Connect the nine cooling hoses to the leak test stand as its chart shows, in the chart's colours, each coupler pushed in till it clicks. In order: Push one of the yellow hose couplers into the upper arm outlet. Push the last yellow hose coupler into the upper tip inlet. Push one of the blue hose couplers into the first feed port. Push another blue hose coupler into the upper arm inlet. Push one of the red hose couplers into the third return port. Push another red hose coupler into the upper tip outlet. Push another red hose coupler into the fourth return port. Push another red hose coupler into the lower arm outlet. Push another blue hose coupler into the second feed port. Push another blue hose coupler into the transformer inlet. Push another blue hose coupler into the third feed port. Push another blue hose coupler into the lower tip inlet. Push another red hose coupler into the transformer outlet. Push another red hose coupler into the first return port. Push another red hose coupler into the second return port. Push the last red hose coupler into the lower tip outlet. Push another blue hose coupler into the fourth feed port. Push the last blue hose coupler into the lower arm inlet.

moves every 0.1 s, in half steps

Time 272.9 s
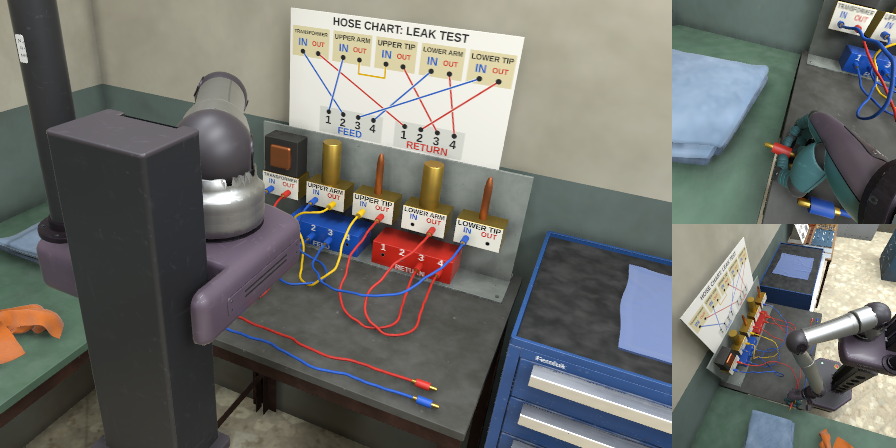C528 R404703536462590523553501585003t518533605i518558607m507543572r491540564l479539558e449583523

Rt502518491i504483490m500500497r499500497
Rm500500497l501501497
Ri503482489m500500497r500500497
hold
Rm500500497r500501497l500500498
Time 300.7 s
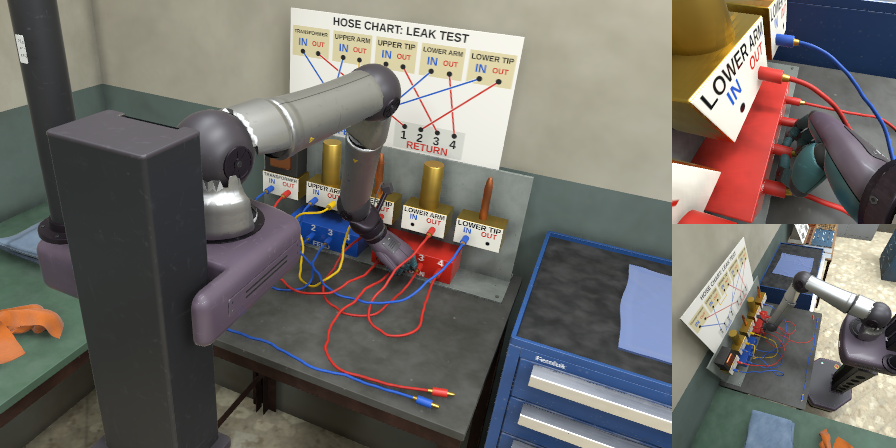C528 R548695559512585551583520448002t514534606i518558609m506545563r490544556l478542551e519571502

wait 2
R507494514502498501500
hold
R500498500500498500500t504514492i504483490
R502496501502496501500t500501499i500498499
R500496500502494501500t500498500i500501500
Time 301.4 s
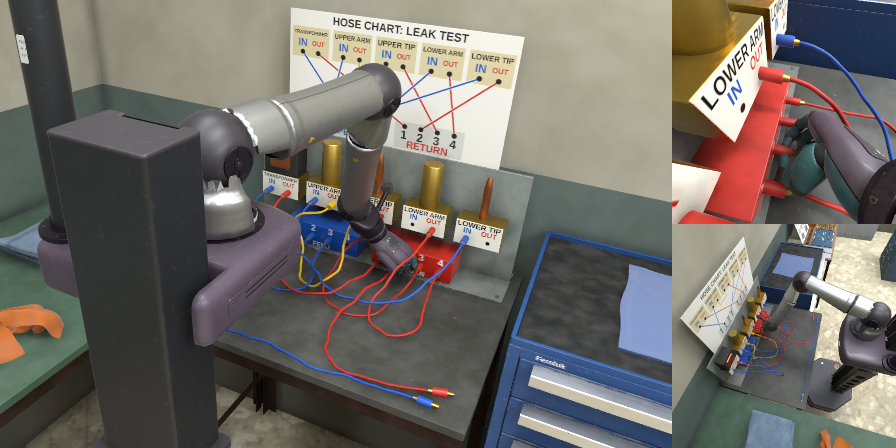C528 R548695559511585551583520448002t515534606i518558609m506545563r490544556l478542551e519571502

R499496497502494501500t500496500i500503500
R500496496502494501500t500490500i499509499m500499502r500499502l500499501
R498498493502494501500t501490500i499510497m500499506r500498503l500499504
R500490489500494500500t502496501i499510497m500498507r500498507l500499503
R498472484t503500500m500499507r500499504l501499505
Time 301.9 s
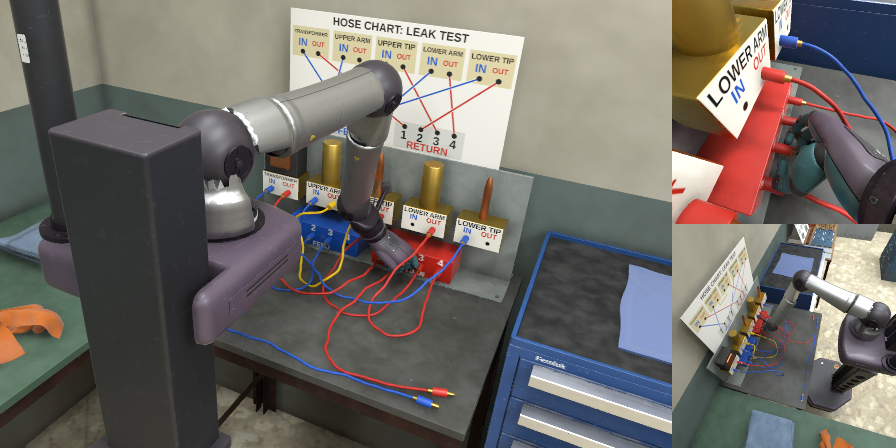C528 R547694559509585552585520451016t515524606i517566607m506543568r490542559l478540554e519569501

R497440480498494499500t502502500i499506500m500500506
R493402474496490499500r500500502l500500503
R489372463493486497500i500499501l500500502
R489350453489480496500i500496501r500500502
R494356433483472495500r500500503
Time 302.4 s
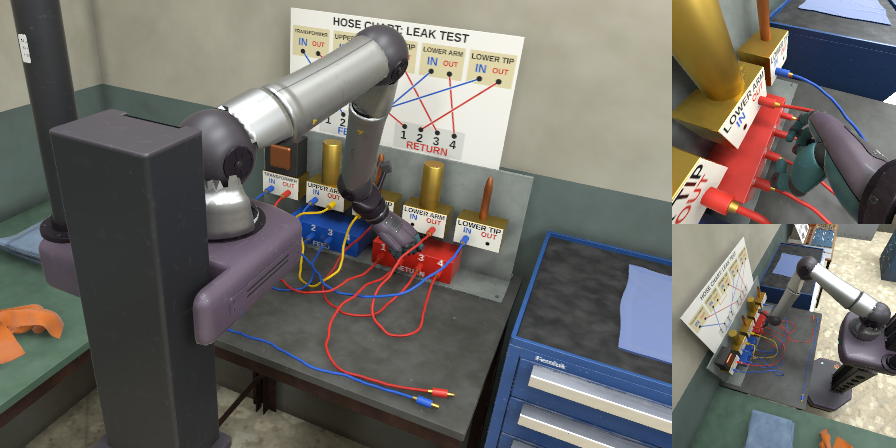C528 R546677554507586550588518457016t517526606i517570607m506543574r490541564l478540558e519551497

R507384412476462490500i500497500r500500502l501500501
R520422394470454488500r500499501
R528460386468448488500r500499501
R533482384467444487500l500499501e514454443
R534496382466444489500
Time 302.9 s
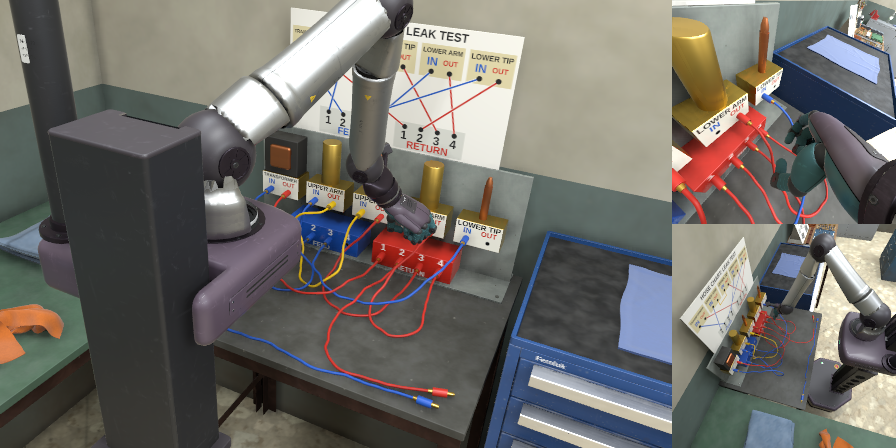C528 R549662535501594535598505482014t517526606i517567608m506543574r490540566l479539559e518532485

R535500383467444487500
R534502380467444487500
R534502382467444487500
R534504382467444487500
R534504382467444487500
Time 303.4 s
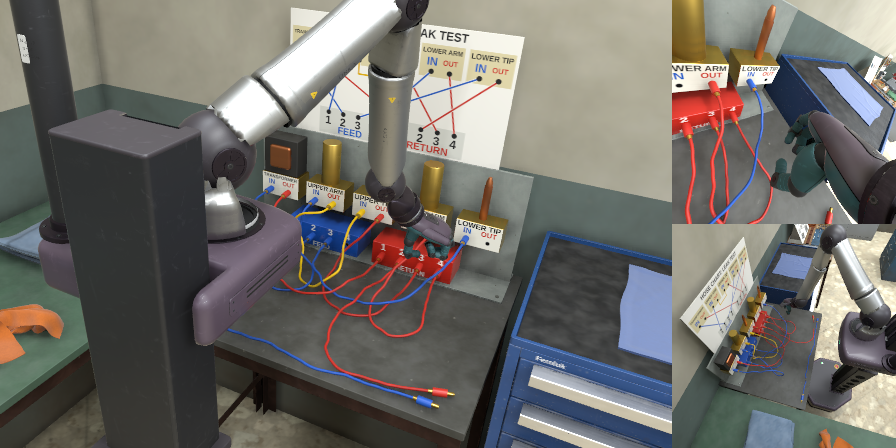C528 R556662512500599512598497520014t517526606i517567608m506543574r490540566l479539560e522527474

R534504382467444487500
R532504381467444487500
R531504383467444487500e526494429
R531506383467444487500e527496427
R530508385467444487500e526500429
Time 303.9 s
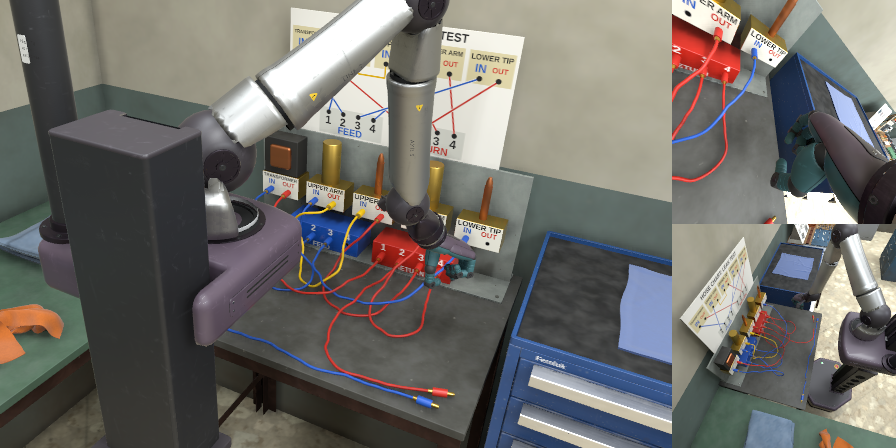C528 R562663489509599491583498555014t517526606i517567608m506543574r490540566l479539560e527526461

R525518392467444487500e526510439
R517532403467444487500e528524455
R507552417467444487500e535542477
R499574433467444487500e540564501
R490590444467444487500e543582521
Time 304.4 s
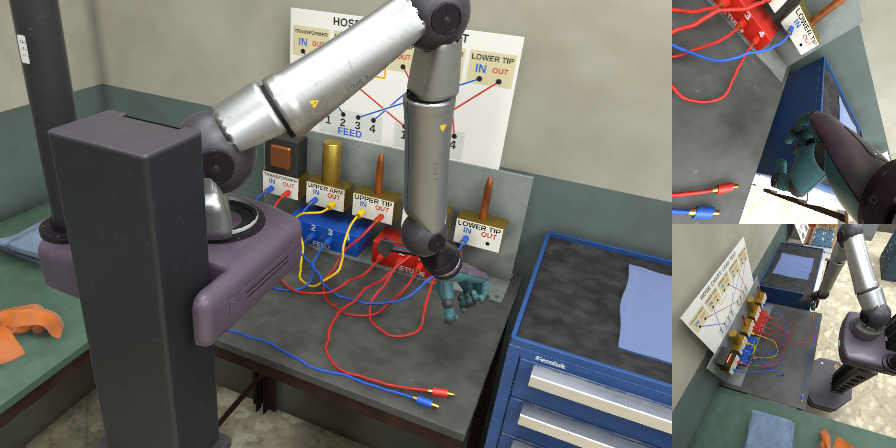C528 R566668471522595476560506580014t517526606i517567608m506543574r490540566l479539560e533531453

R482602452467444487500e542598536
R473600449468448488500
R468586440474456490500
R464564434481468493500
R469536438489480496500
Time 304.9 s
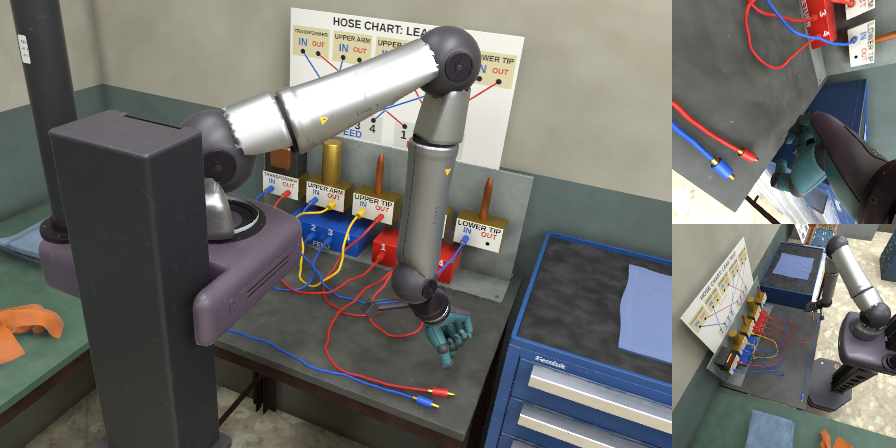C528 R563688459540586467529522593014t517526606i517567608m506543574r490540566l479539560e540548458

R476518452
R485506473
R491502486
hold
hold
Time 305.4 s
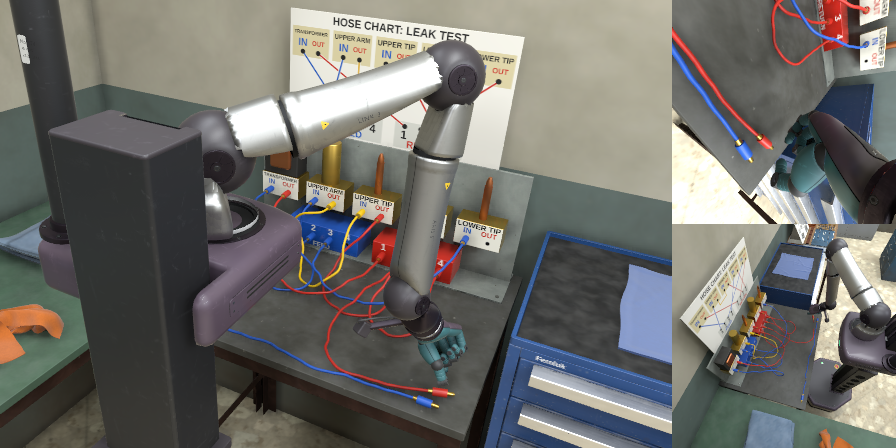C528 R560690453542585467526524594014t517526606i517567608m506543574r490540566l479539560e542551457

hold
hold
R498498499
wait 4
R496498499
hold
hold
hold
R496504500499496491500
R494510504498490484500
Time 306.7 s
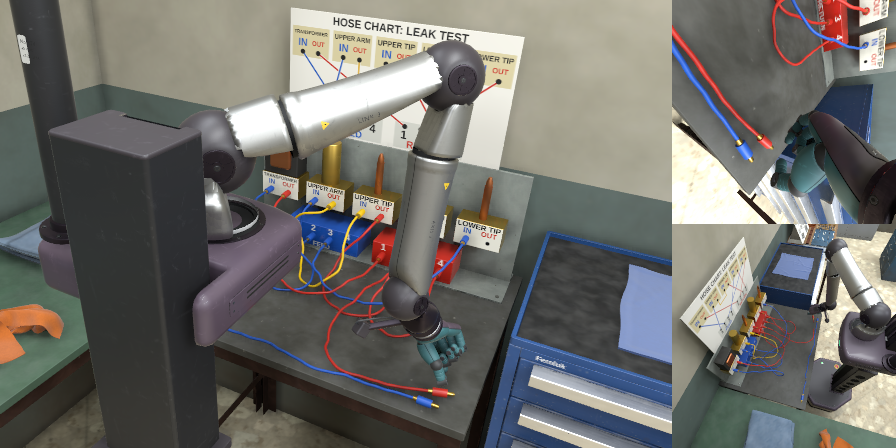C528 R559690453543584467525523594014t517526606i517567608m506543574r490540566l479539560e542552457

R491522507495484474500
R490530509494480465500
R488538508494478461500
R489542506494478461500
R491542505495480468500
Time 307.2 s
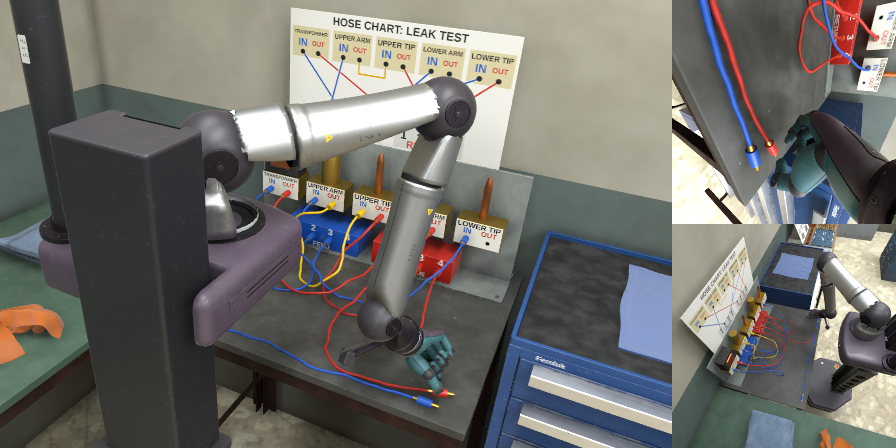C528 R559696455564571471518522596014t517526606i517567608m506543574r490540566l479539560e543566465

R492542503497484475500e503584510
R495530507502484484500
R497518512506480491500
R500508517515476495500
R500504522520474497500
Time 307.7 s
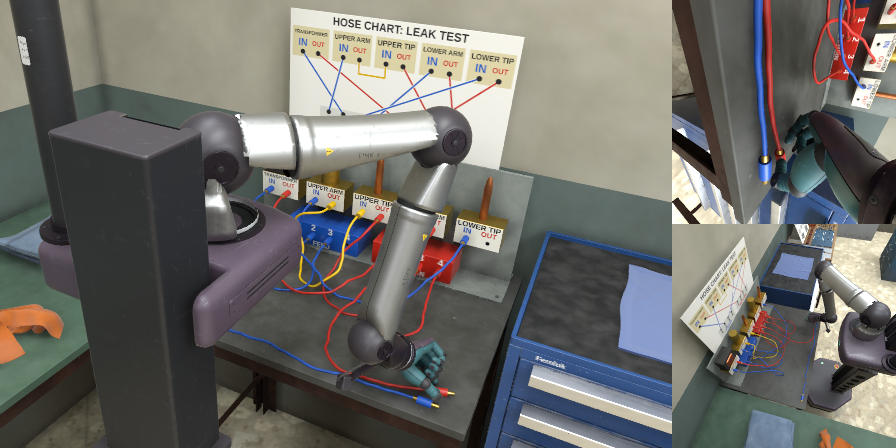C528 R559701458574565483507518598014t517526606i517567608m506543574r490540566l479539560e543578465

R500504522528476500500
R499506519532478502500
R499504513525484501500
hold
hold
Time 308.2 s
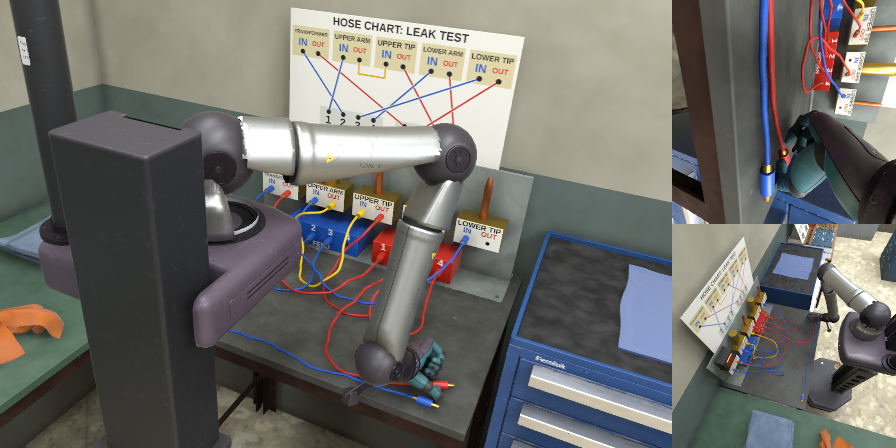C528 R559702462574567502496502600014t517526606i517567608m506543574r490540566l479539560e545583460

R498500499503498499500
hold
hold
R498498499503500499500t500502500i500498500
R498500499t500505500i500495500
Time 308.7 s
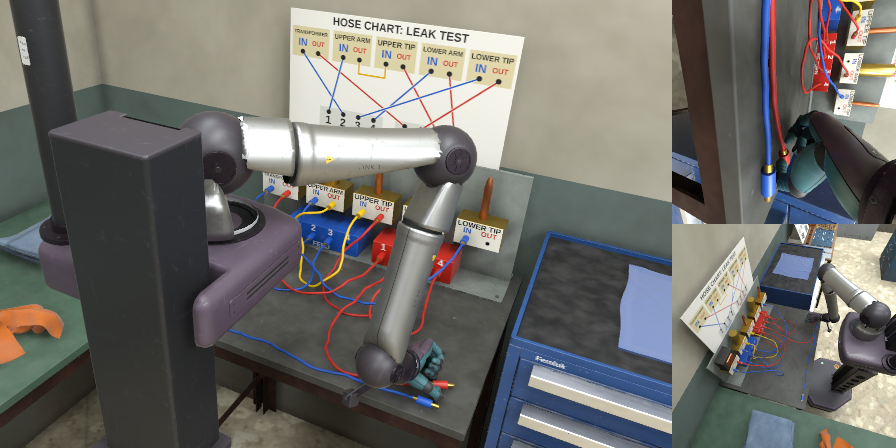C528 R559702462575566503495502600014t517526606i517567607m506543574r490540566l479539560e545583460

hold
R498500499502500501500i500495500
Ri501495500
Rt501502500i501495500
Rt500497500i500495500
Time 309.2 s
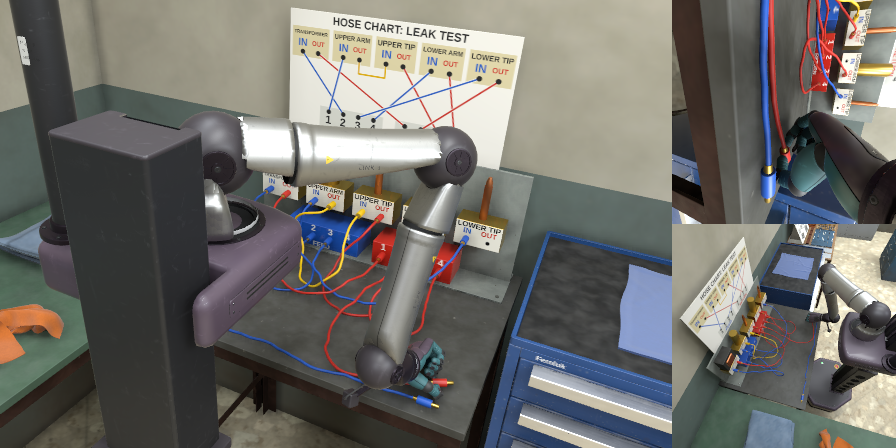C528 R559701462575567503495500600005t517531607i518560608m507543574r490540566l479539560e545584459

Rt500499500i500499500
Rt501507497i501494497m500500499r500500498l500501499
Rt502515493i503488492m500500497r500500497l501500497
Rt502519490i503484489
Rt502515492i502485491m500500497r500500497l501501497
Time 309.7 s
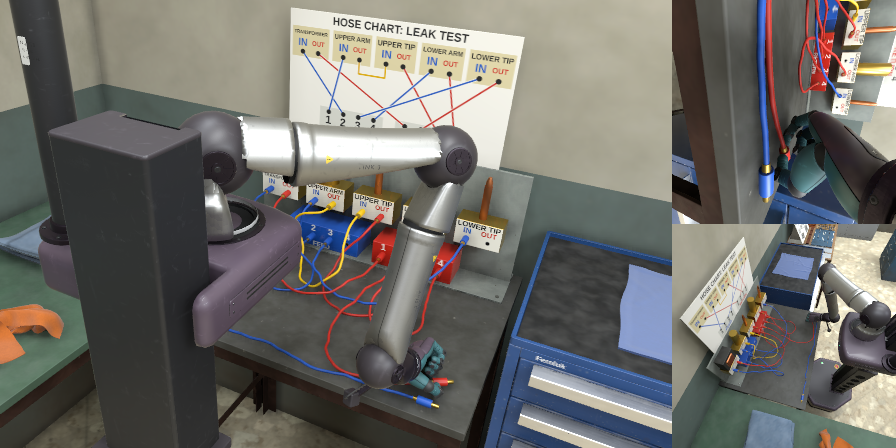C528 R559701462575566504495500600003t517533606i521559607m507543571r490540563l479539557e545583459

Rt502516491i500484490m500500497r500500497l501501497
Rm500500497
Rm500500497r500500497l500500498
R499490502t502516490m500500497l500500498
R502468507498496499500
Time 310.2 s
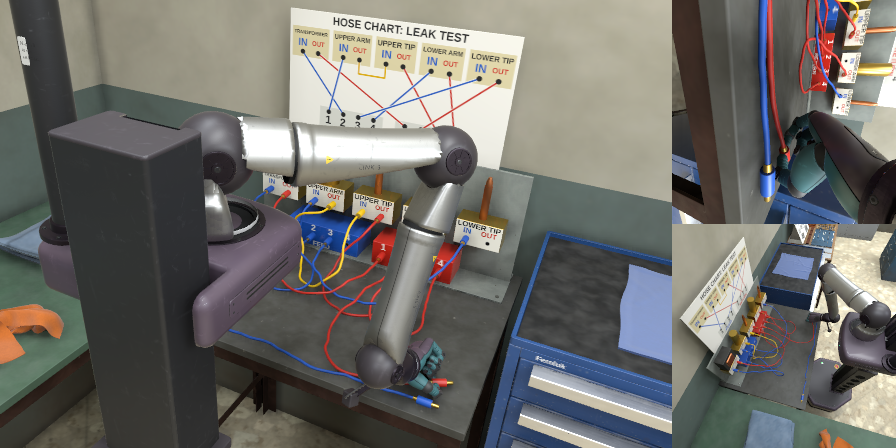C528 R559701462574567503495500600003t518533606i520559608m507543566r490540559l479540553e545583459

R507436516498494499500i502483488m500500497r500501497l500501498
R509400525498492499500t501512493i501486491m500500497
R514376531498490499500t500507495i500490494l500501498
R514362536496488499500t500506496i500492495m500501498r500501498e471350529
R517362543496482500500i500491495l500501499e459346533
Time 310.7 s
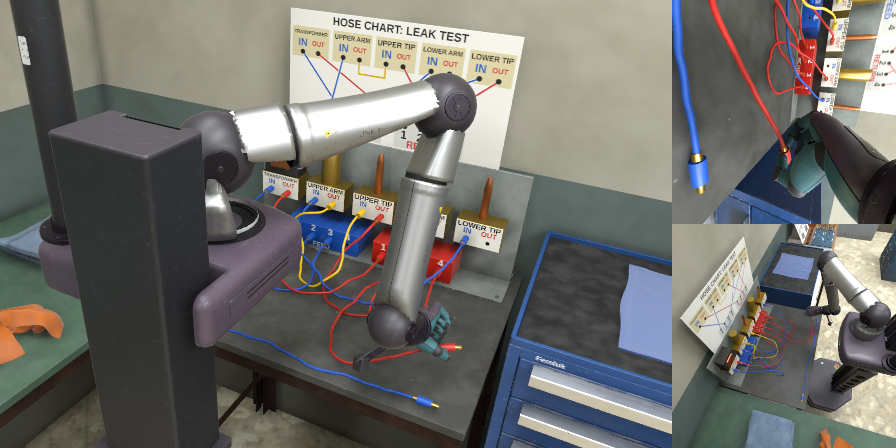C528 R562681467574566507489502599004t518533606i518559608m507544563r490541556l478541551e543565465

R524368559494476500500i501492496m500502499r499502499e445350536
R532392577490468498500e438372542
R539422593488460497500e441406546
R542452600486454499500
R547474605486452499500i502491495
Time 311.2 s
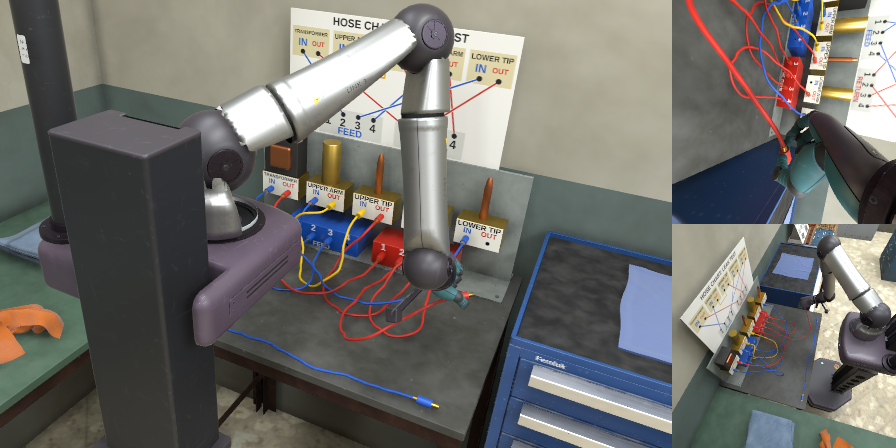C528 R569664484572567520466509593005t518533606i518559608m507545562r490543556l478542551e532542473

R546484606486450499500
R546490606486450499500t500508495i502489494
R545490608486450499500t500510494i502487492
R548492607484450498500t501512493i503486491
R547492609484450498500t500508495i502489494
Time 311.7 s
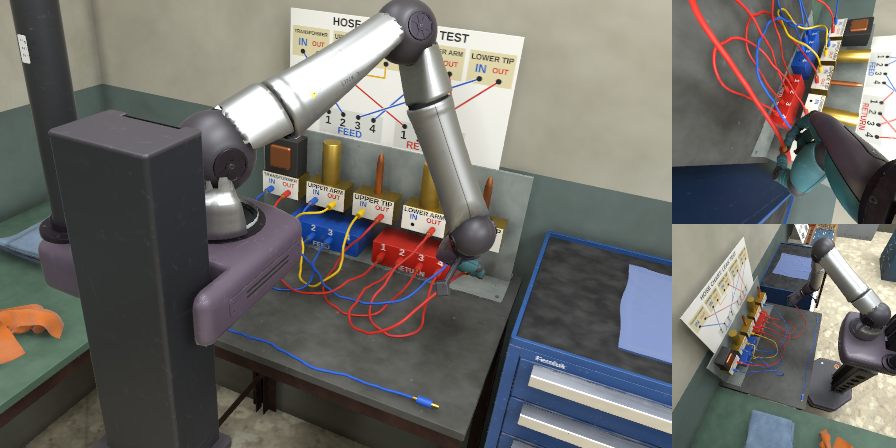C528 R577662503564569534440517578005t518533606i518559608m507545562r490543556l478542551e527541481

R548492607484450498500t500505497i502492496
R548496612486450499500t500506496i502491495
R550502614486450499500i502492495
R548514612487454499500t499505497
R545532604490464498500
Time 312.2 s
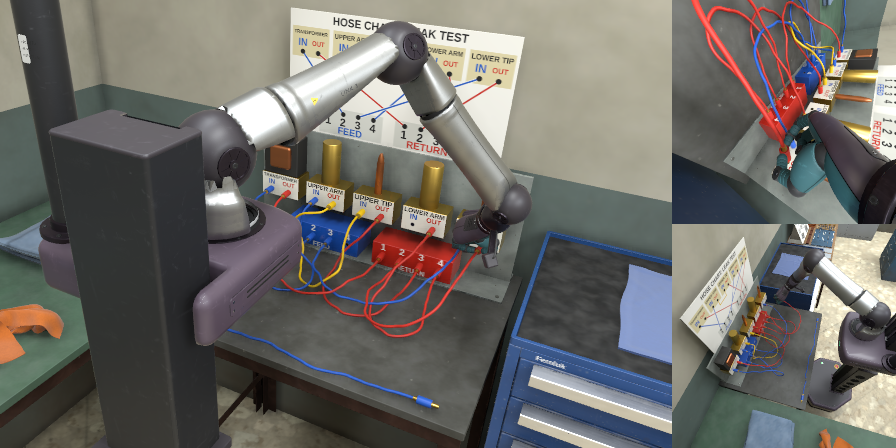C528 R587663525550573547418524552005t518533606i519559608m507545562r490543556l478542551e526551489

R537542586492474499500
R526542564
R517536543498492499500t500507496i501490494
R509526525t500506496i501491495
R506518513501498498500t500505497i501492496
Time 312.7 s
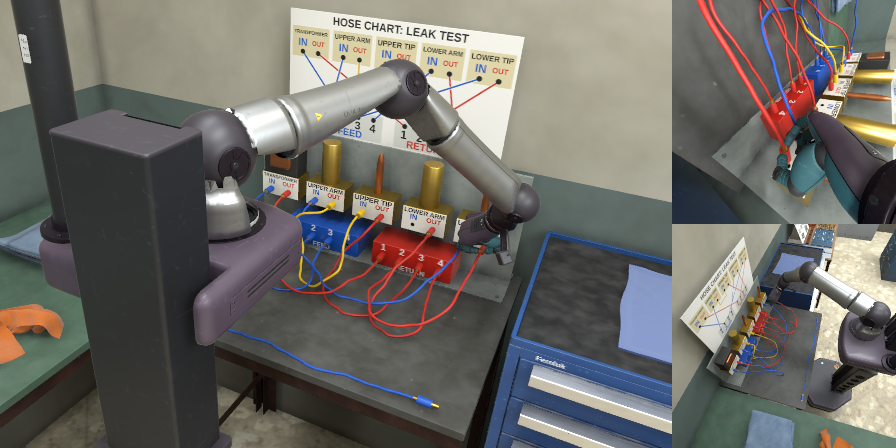C528 R592671538545575549412526541005t518533606i518559608m507545562r490543556l478542551e528566491

hold
R499504502
Rt501508496i502490496
hold
hold
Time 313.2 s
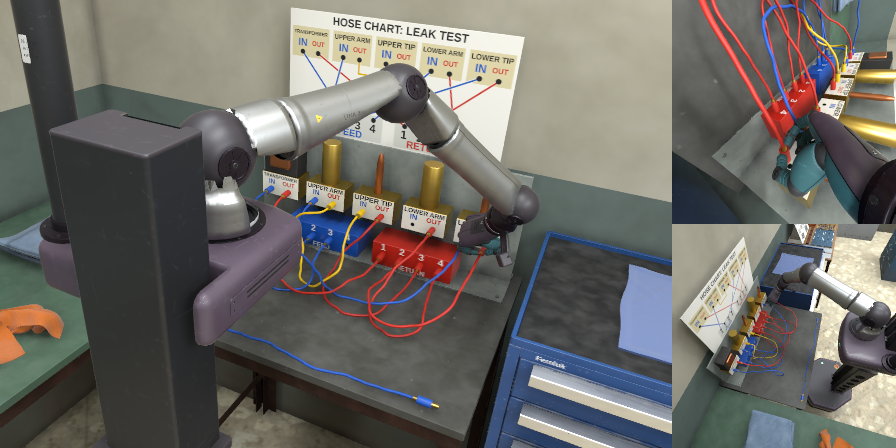C528 R593672539545574550412526540004t518533606i519559608m507545562r490543556l478542551e528568491

hold
hold
R502498501505494498500
R506498502510490495500
R507498505512488496500t500509496
R506498507508492497500
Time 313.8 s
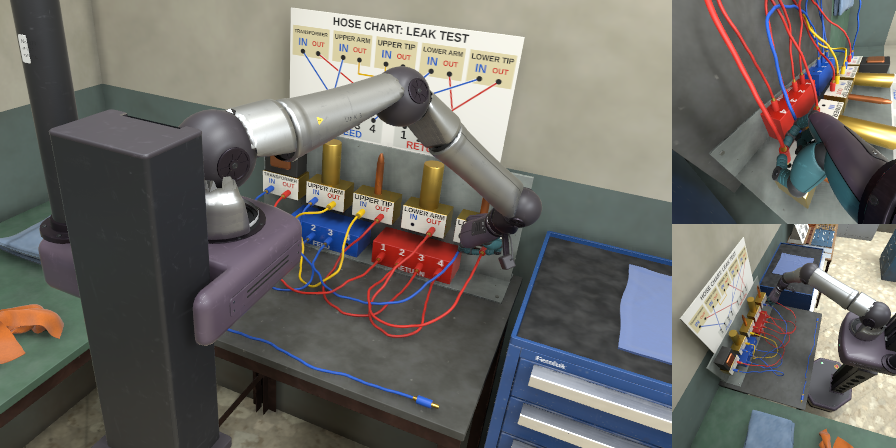C528 R593672540544572554411526538004t518533607i519559608m507545562r490543556l478542551e530569490

R504498506i501490495
R502498507
R502498507
R502498507
R502498507
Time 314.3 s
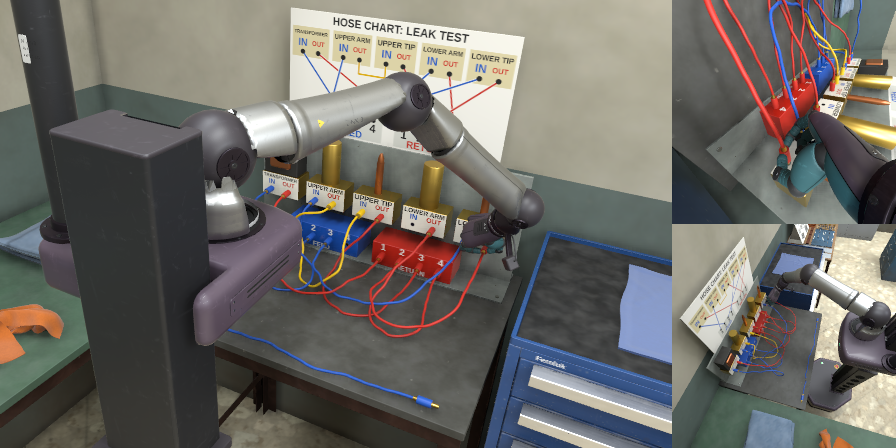C528 R594672541544570556411526537005t518533607i518559609m507545562r490543556l478542551e530571490

R502498507
R502498507
Rt501512494i503488493
R500498504t501513493i503486492
Rt501515492i503484491
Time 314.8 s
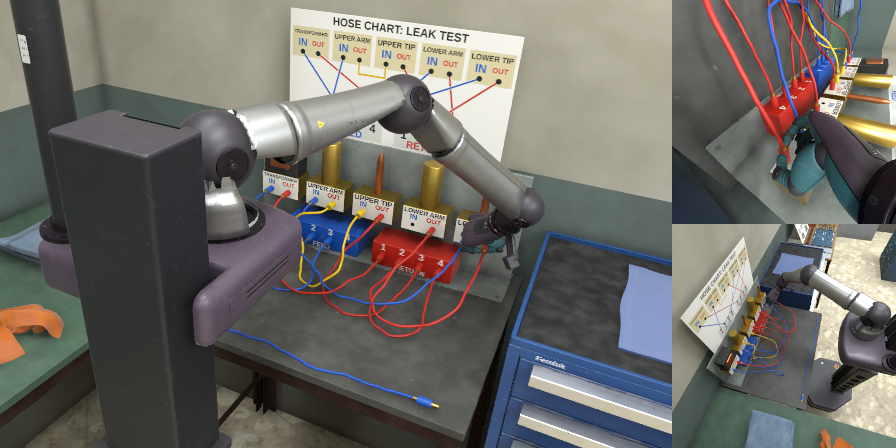C528 R595672542543570556411526537004t518533607i520559608m507545562r490543556l478542551e530572489

Rt501517491i501483490
Rt502519489i504481488
Rt502520488i504480487
hold
hold
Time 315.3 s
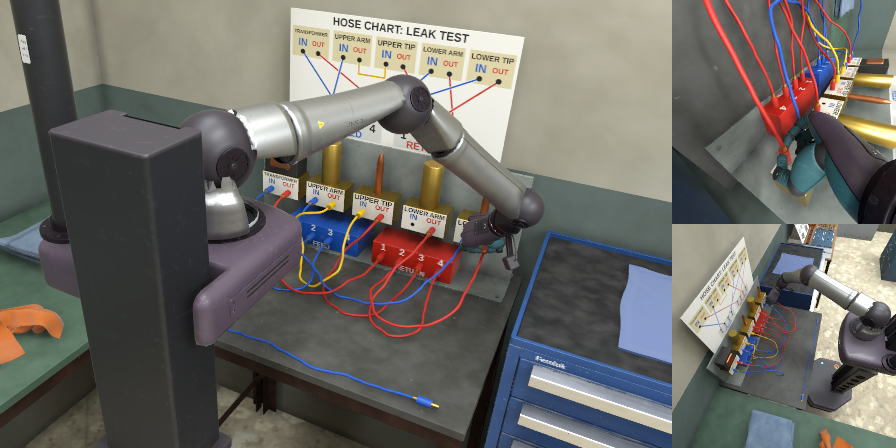C528 R595672542543571556411526536004t518533607i518559609m507545562r490543556l478542551e530572490

hold
Rt502522487i504479486
R503496508503498499500t503525483i505476482
R507496516503496499500t503526483
R509496521503492499500i505475481
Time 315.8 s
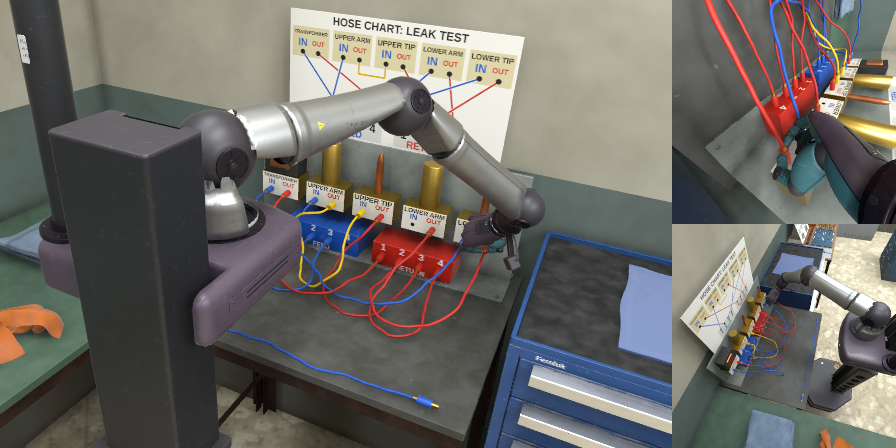C528 R595672543543570557410526535004t518533607i519559609m507545562r490543556l478542551e531573489

R509494521503492499500
R510494519503490499500
R511494521500490500500
R510492519497490501500
R508492518495492502500
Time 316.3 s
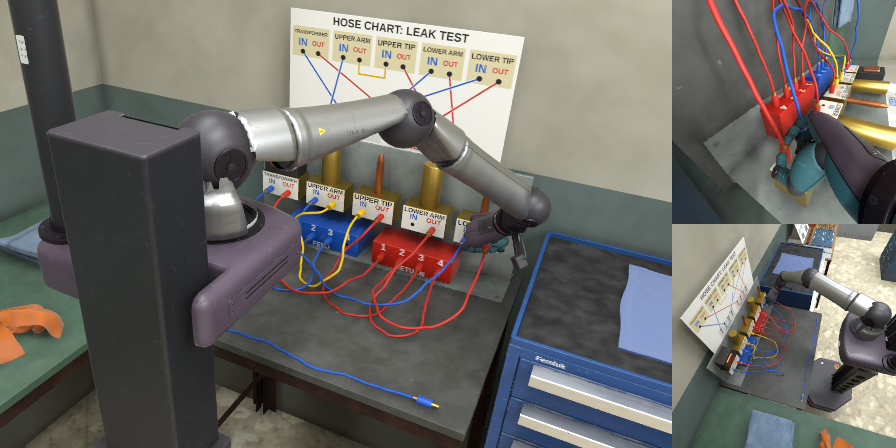C528 R596672543538571559408525529003t520534606i519559609m507545562r490543556l478542551e532578488

R505492519493496502500
R505494519493498502500
R505494521491500501500
R505494521493502502500
R505494521491504501500
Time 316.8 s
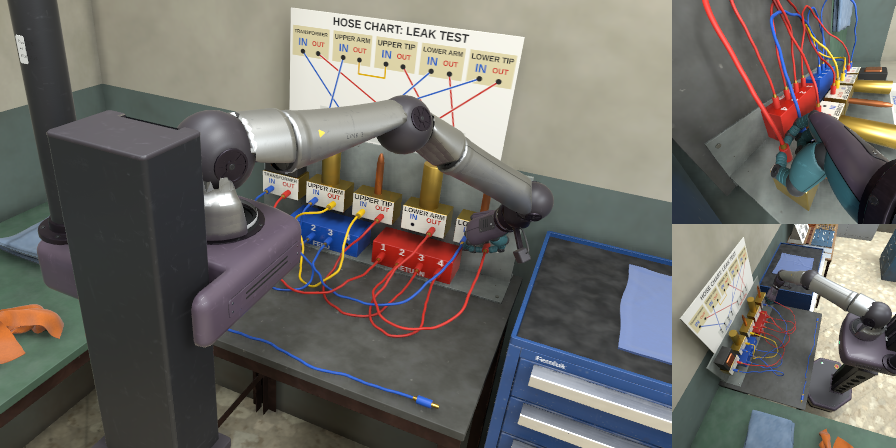C528 R596672544536575555407525527003t521535605i519559608m507545562r490543556l478542551e532580488

R505494521493504502500
hold
hold
hold
hold
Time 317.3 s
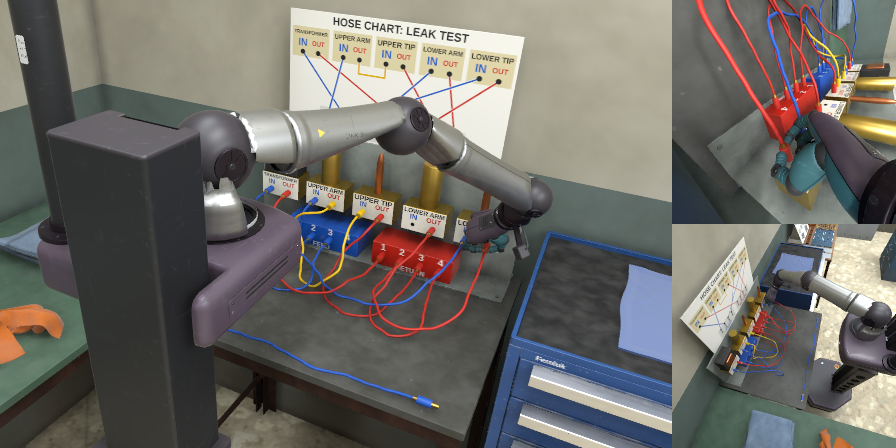C528 R596673544536577552407525527002t521535605i519559608m507545562r490543556l478542551e531581488

R503494519501500498500
R501492520
R499490523
R499488523497500501500
R499488523492500503500
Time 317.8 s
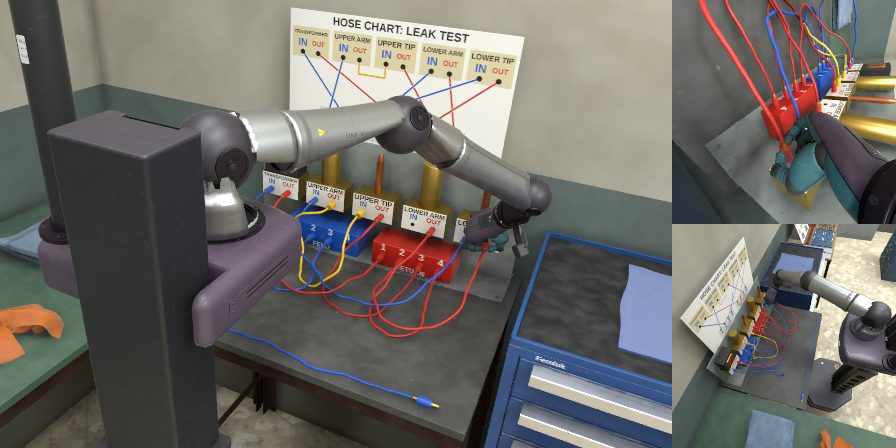C528 R596672545536578551407526527002t522535605i519559608m507545562r490543556l478542550e531581489

R500490522492502503500
R499492519497506501500
R500494522503508497500
R500496522509506495500
R503496520509500495500
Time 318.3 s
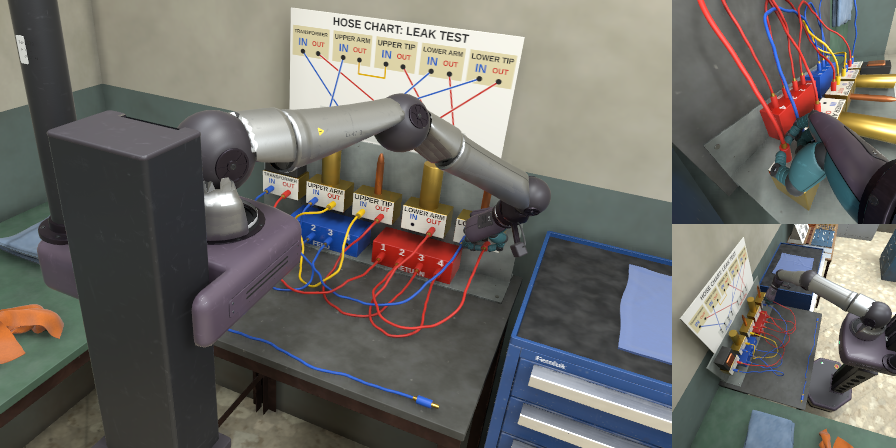C528 R596672545538577551408526529002t522535605i519559608m507545562r490543556l478542550e530580489

R505496521506492496500
R505494519498490499500
R505492521492492503500
R503490520490500503500
R502492522495506502500
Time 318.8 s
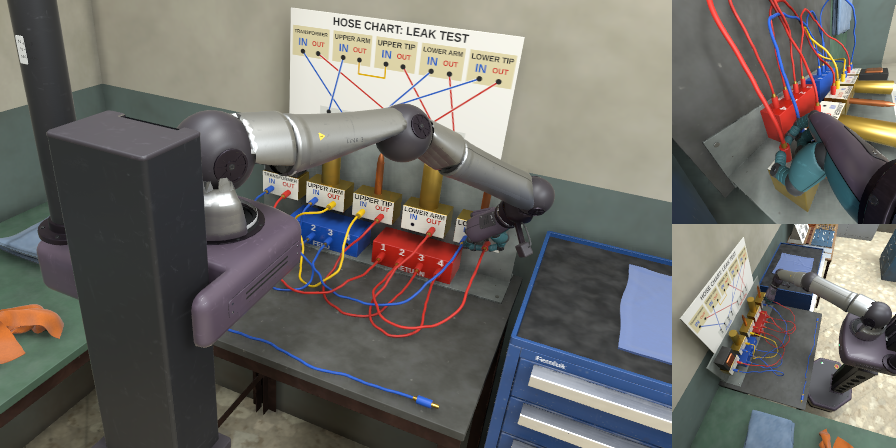C528 R596672545535577553406526524002t522535605i519559608m507545562r490543556l479542550e532584487

hold
hold
R502494522497506501500
hold
hold
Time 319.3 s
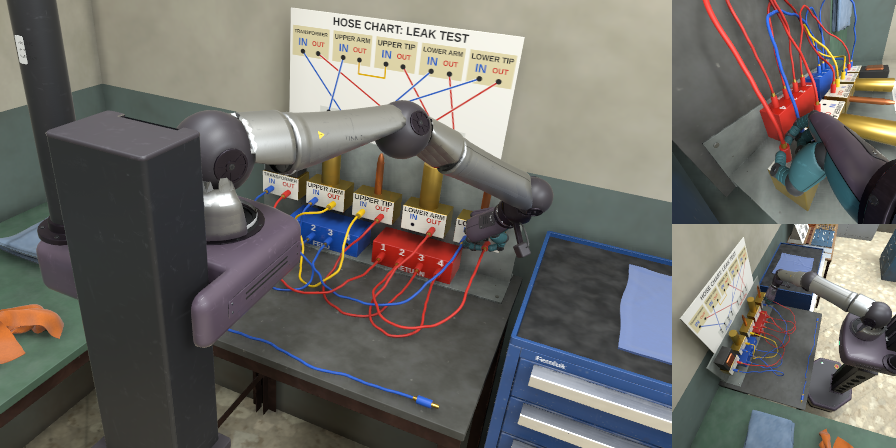C528 R596672545536577553407525526002t522535605i519558608m507545562r490543556l479542550e531583488

hold
R498496506498504499500t499521487i504478485
R495494507497506501500t499509496i501490495
R493492502496508500500t500499500i500500501
R490492498t500497500i500502500
R490494498497506501500t500496500i500504500
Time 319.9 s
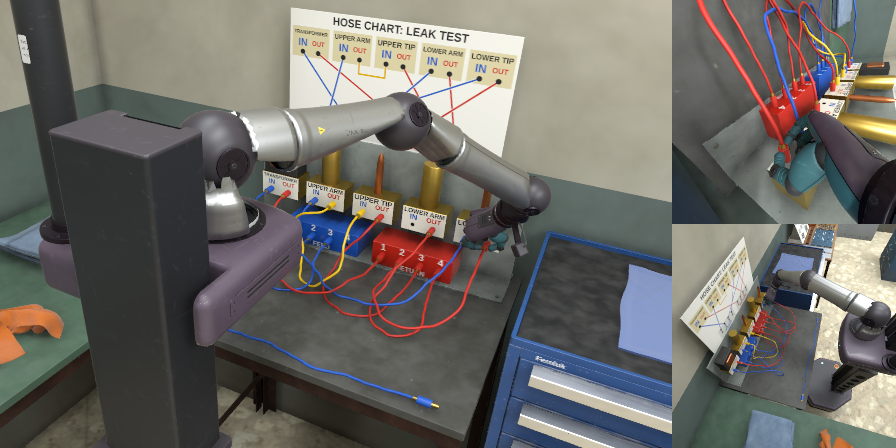C528 R596672545537577552408526528005t523533606i518560609m507545562r490543556l478542550e530579490

R491494494t497491501i499509499m500499504r500499504l501498504
R487480484499504502500t495491502i499510499m500499506l500498504
R476462473499506502500t495495500i498510499r500498507l501498506
R446442463497512507500t497500499i499507499m500500506l500499503
R414430457497520514500t498503499i499503500m500500506r500500503
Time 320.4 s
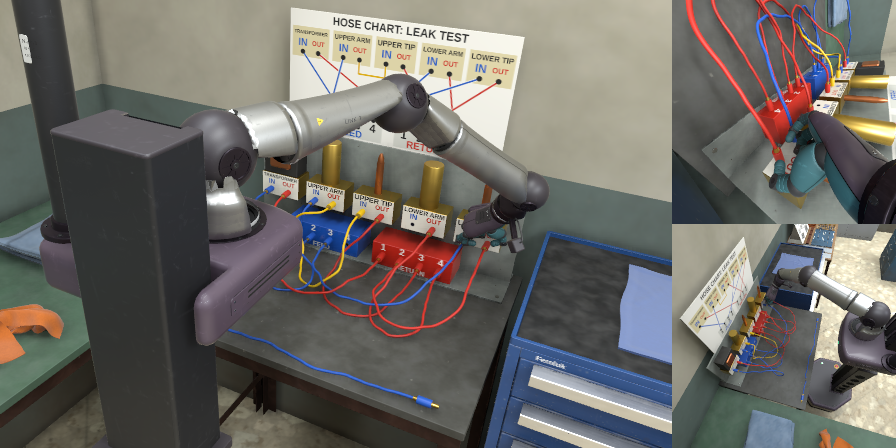C528 R593667542538578550408524532019t518524607i517571607m507544569r490541563l479539556e528570492

R374442465494528521500i500498501m500499505r500500502l500500502
R344462477493536528500t500501500i500496501m500499503r500500502
R325482491492540531500r500500502
R317492496493542534500r500500502l501500502
R316498498493544534500
